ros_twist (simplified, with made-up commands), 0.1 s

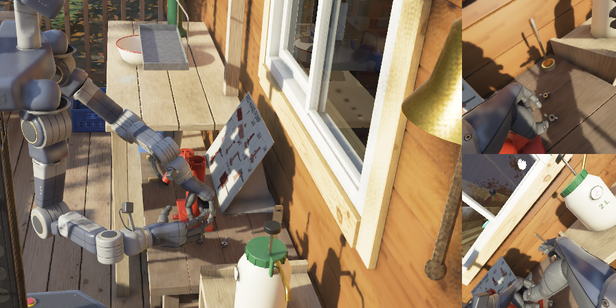R 437 -322 202, 51 86 -4, 86 -51 1, 88, tips 15 -5 124, 21 98 125, 4 98 125, -12 99 121, -27 99 105. L 503 -173 74, -4 -20 -98, -98 21 0, 16, tips 15 -25 124, 15 -69 125, 6 -44 74, -10 -40 66, -22 -39 59. Base. Camera 243 -1718 1132, 19 86 -47, 98 -18 6

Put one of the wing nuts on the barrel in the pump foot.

right_twist: {linear: {x: 0.000, y: 0.000, z: 0.000}, angular: {x: 0.00, y: 0.00, z: 0.00}}
right_gripper: {position: 0.088}
right_thumb: {thumb_x: 0.000, thumb_y: 0.000, thumb_z: 0.000}
right_index: {index_x: 0.000, index_y: 0.000, index_z: 0.000}
right_middle: {middle_x: 0.000, middle_y: 0.000, middle_z: 0.000}
right_ring: {ring_x: 0.000, ring_y: 0.000, ring_z: 0.000}
right_little: {little_x: 0.000, little_y: 0.000, little_z: 0.000}
left_twist: {linear: {x: -0.003, y: -0.020, z: -0.115}, angular: {x: 0.00, y: 0.00, z: 0.00}}
left_gripper: {position: 0.016}
left_thumb: {thumb_x: 0.000, thumb_y: 0.000, thumb_z: 0.000}
left_index: {index_x: 0.000, index_y: 0.000, index_z: 0.000}
left_middle: {middle_x: 0.000, middle_y: 0.000, middle_z: 0.000}
left_ring: {ring_x: 0.000, ring_y: 0.000, ring_z: 0.000}
left_little: {little_x: 0.000, little_y: 0.000, little_z: 0.000}
cmd_vel: {linear: {x: 0.000, y: 0.000}, angular: {z: 0.00}}
